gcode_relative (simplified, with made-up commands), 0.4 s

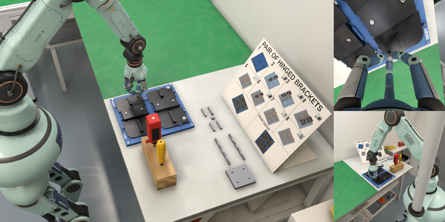R 432 108 859, 0 0 -100, -49 87 0, 11, tips 0 -12 146, 12 7 147, -12 7 146. Base. Camera 178 -951 1927, 23 63 -74, 94 -35 -1

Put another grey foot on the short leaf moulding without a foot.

G91 G1 X1.3 Y0.8 Z-7.5 A-1.2 B1.0 C0.0 S0.0
